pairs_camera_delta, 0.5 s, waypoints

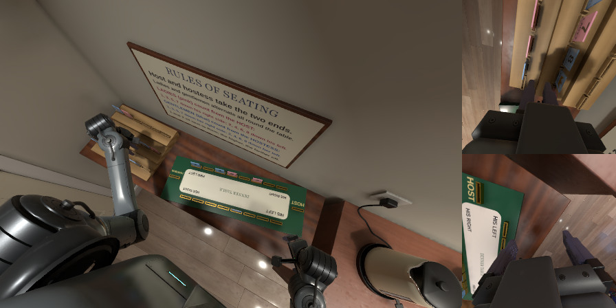R 221 359 650, 0 37 93, 23 90 -36, 94. L -445 -18 812, 1 38 93, 40 -85 34, 20. Base. Camera 1672, 0 -37 -93

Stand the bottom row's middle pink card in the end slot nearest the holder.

R: position x=+0 y=+0 z=+0 | L: position x=-125 y=-13 z=+23 rotation rx=+0.3 ry=+1.2 rz=+3.7
